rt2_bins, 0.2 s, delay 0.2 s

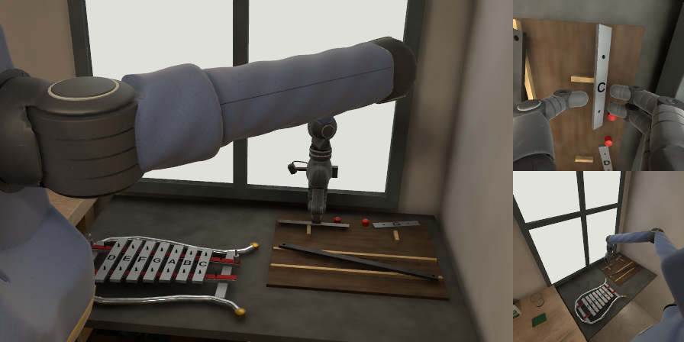R 861 -526 48, 0 0 -100, 100 2 0, 31, tips 0 -28 159, 15 26 160, -15 26 160. Base. Camera -580 -538 827, 90 11 -41, 13 -99 2

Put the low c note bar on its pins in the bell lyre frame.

0 129 129 120 129 126 128 196 128 126 128 128 129 128 128 130 128 128 128 128
